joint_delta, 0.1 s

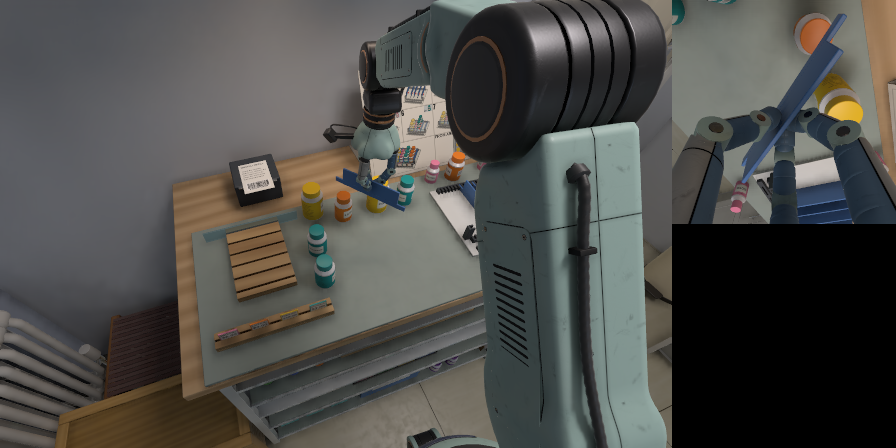R joints 7 27 83 2 63 44, 533 -62 1024, -2 2 -100, 61 -79 -3, 1, tips 0 -11 146, 6 4 146, -6 4 146. Torso joints 272. Base. Head -19 50. Camera 46 185 1518, 61 -21 -76, -32 -95 0

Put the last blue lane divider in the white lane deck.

R558496505510499548499t500511495i488493492m512492491 B500500500
